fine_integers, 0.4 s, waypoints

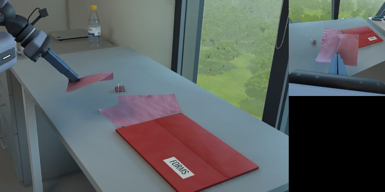R 217 330 127, 66 23 -71, 33 -94 0, 1. Camera 699 -669 556, -22 88 -41, 97 26 3
21655,33002,12664,-27550,-4611,-11267,147

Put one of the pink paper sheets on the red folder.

37254,30858,13434,-27613,-3396,-12189,0
